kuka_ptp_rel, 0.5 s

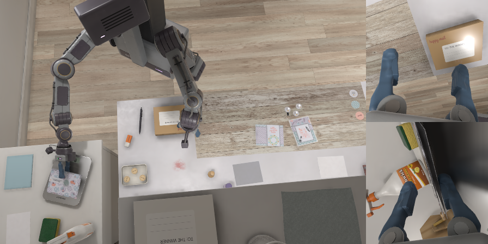R joints 96 13 49 53 -2 7 36, 679 -83 124, 84 39 -36, -36 -10 -93, 28. L joints 170 -18 -45 127 -35 -53 -15, 274 325 236, 0 0 -100, 0 -100 0, 72. Torso joints 446. Base. Camera 528 424 1318, -24 -12 -96, -46 89 0

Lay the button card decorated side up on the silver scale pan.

R: PTP_REL {A1 5.32, A2 -1.23, A3 0.44, A4 0.26, A5 14.28, A6 -10.84, A7 5.18}
